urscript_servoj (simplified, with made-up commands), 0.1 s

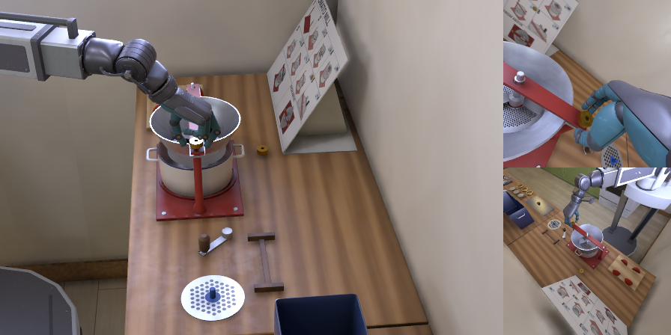R joints 27 91 65 11 -56 -20, 642 -258 199, -1 0 -100, 98 -20 -1, 36, tips 15 22 122, 24 73 123, 7 73 123, -9 31 78, -18 32 70. Torso joints 694. Base. Camera 460 -1678 1142, 17 80 -58, 98 -21 0
servoj([0.4786, 1.5830, 0.065, 0.1957, -0.9764, -0.3412])
rq_move(156)
set_thumb([0.015, 0.022, 0.122])
set_index([0.024, 0.073, 0.123])
set_middle([0.007, 0.073, 0.123])
set_ring([-0.009, 0.031, 0.078])
set_little([-0.018, 0.032, 0.070])
set_torso([0.694])
set_base([0.000, 0.000, 0.0000])

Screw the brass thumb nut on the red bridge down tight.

servoj([0.5576, 1.5820, 0.099, 0.5117, -1.1686, -0.9533])
rq_move(155)
set_thumb([0.015, 0.021, 0.122])
set_index([0.023, 0.073, 0.123])
set_middle([0.007, 0.073, 0.122])
set_ring([-0.009, 0.031, 0.077])
set_little([-0.018, 0.032, 0.071])
set_base([0.000, 0.000, -0.0003])
